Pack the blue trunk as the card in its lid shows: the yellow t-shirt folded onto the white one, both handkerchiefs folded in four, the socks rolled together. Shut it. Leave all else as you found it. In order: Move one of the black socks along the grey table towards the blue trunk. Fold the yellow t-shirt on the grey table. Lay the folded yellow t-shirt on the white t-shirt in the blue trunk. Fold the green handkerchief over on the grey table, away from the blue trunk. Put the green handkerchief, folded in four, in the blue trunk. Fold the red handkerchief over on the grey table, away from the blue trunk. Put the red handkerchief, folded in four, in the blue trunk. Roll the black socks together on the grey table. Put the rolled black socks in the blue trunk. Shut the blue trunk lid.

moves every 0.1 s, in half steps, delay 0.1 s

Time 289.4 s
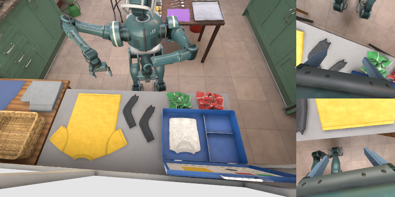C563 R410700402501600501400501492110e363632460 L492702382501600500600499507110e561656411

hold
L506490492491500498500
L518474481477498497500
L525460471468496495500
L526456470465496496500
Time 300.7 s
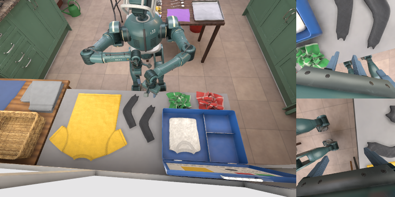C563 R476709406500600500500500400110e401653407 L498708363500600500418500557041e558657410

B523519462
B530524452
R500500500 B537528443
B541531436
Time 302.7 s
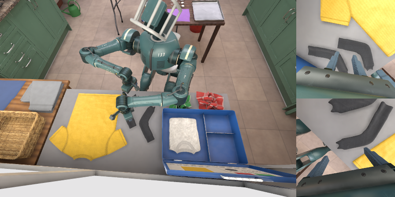C563 R463709371500600500450500413110e398653410 L461709323500600500458500591041e536657334

R498534499500500500465 L497534498
R497544500 L496544495
R496542499500500500463 L496542495
R497542500 L497542498
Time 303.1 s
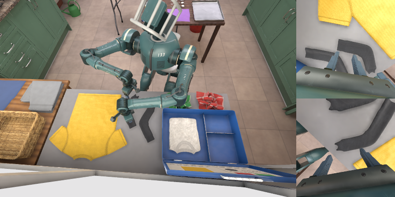C563 R463715371500600500450500413081e398656409 L460715323500600500458500591041e535659333

R498542499500500500463 L497542498
R498542499 L495542496
R498542499 L495542496
R497540500 L497540498
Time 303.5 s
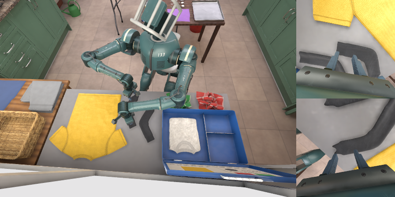C563 R462725370500600500450500413041e397662408 L459725322500600501458500591041e534665333

R499538502 L501536498
R500534500 L500536500
R500532500e502508497 L500534500
R500522500e502500497 L500520500
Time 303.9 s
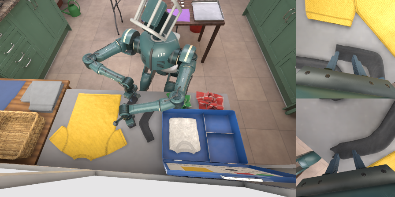C563 R462732371500600500450500413040e397666408 L459732322500600500458500591041e534668333

Re501498498 L500506500
hold
L500502500
hold
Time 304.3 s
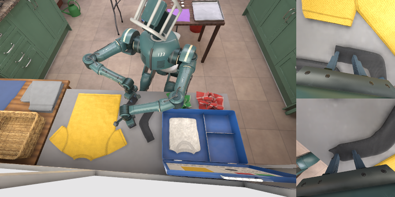C563 R462734371500600500450500413040e398666408 L459734322500600500458500591041e534669333

hold
R500502500 L500502500
R500506500 L500506500
R500508500 L500508500
R500506500 L500508500
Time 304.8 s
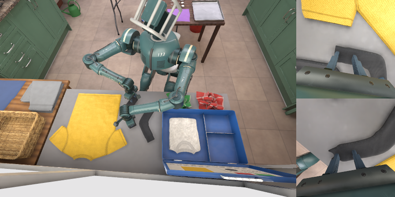C563 R462735371500600500450500413040e398666408 L459735322500600500458500591041e534670333

R500506500 L500506500
R500506500 L500506500
R500508500 L500508500
L500508500
